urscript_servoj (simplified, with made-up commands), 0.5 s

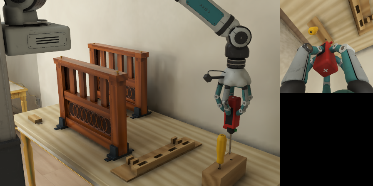R joints 37 71 56 0 52 -50, 617 -413 264, 0 0 -100, 97 23 0, 41, tips 0 -26 146, 25 -7 146, 16 25 146, -16 25 145, -27 -8 145. Torso joints 892. Base. Camera -218 -1111 650, 52 80 -30, 84 -55 -1
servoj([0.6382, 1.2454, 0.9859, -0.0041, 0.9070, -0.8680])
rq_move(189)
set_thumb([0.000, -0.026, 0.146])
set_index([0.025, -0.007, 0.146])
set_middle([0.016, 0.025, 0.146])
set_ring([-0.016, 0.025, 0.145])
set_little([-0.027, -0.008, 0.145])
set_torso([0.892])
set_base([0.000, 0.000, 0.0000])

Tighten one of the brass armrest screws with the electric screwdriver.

servoj([0.5926, 0.8627, 1.5028, 0.0072, 0.7769, -0.7722])
rq_move(213)
set_thumb([0.000, 0.008, 0.123])
set_index([-0.015, 0.004, 0.114])
set_middle([-0.003, -0.013, 0.116])
set_ring([0.004, -0.011, 0.117])
set_little([0.014, 0.004, 0.115])
